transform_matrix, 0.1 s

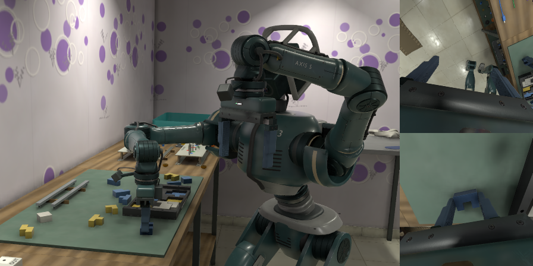R 474 -95 33, 0 0 -100, -61 -79 0, 48. L 501 293 306, 0 0 -100, 0 -100 0, 110. Base. Camera 1152 890 499, -65 -74 -17, -75 66 3
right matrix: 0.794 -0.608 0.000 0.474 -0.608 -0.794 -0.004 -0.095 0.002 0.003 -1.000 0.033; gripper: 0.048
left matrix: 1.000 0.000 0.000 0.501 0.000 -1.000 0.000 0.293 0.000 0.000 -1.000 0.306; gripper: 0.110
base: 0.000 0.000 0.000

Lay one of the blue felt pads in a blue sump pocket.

right matrix: 0.793 -0.609 0.001 0.474 -0.609 -0.793 -0.003 -0.095 0.003 0.002 -1.000 0.033; gripper: 0.038
